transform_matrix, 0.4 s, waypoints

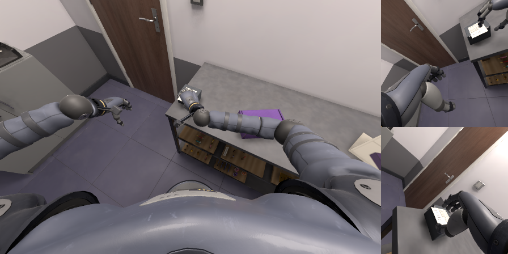R 578 5 925, 54 9 -84, 76 37 53, 46, tips 15 17 124, 21 77 125, 4 78 125, -13 79 122, -27 81 109. L 472 283 969, 1 -2 -100, -99 17 -2, 73, tips 15 -3 125, 21 -91 126, 4 -91 126, -13 -91 122, -27 -93 108. Base. Head -3 60. Camera 116 -3 1459, 49 -3 -87, -5 -100 0
right matrix: -0.355 0.761 0.543 0.578 0.925 0.369 0.087 0.005 -0.134 0.533 -0.835 0.925; gripper: 0.046; thumb: 0.015 0.017 0.124; index: 0.021 0.077 0.125; middle: 0.004 0.078 0.125; ring: -0.013 0.079 0.122; little: -0.027 0.081 0.109
left matrix: -0.169 -0.985 0.012 0.472 -0.985 0.169 -0.022 0.283 0.019 -0.015 -1.000 0.969; gripper: 0.073; thumb: 0.015 -0.003 0.125; index: 0.021 -0.091 0.126; middle: 0.004 -0.091 0.126; ring: -0.013 -0.091 0.122; little: -0.027 -0.093 0.108
base: 0.000 0.000 0.000
head: -0.052 1.053

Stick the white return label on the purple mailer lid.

right matrix: -0.138 0.670 0.729 0.581 0.985 0.172 0.029 0.015 -0.106 0.722 -0.683 0.908; gripper: 0.035; thumb: 0.015 0.020 0.124; index: 0.021 0.075 0.125; middle: 0.004 0.076 0.125; ring: -0.013 0.074 0.122; little: -0.027 0.077 0.109
left matrix: -0.259 -0.966 0.001 0.470 -0.966 0.259 0.002 0.300 -0.002 -0.001 -1.000 0.973; little: -0.028 -0.092 0.108
head: -0.053 1.052
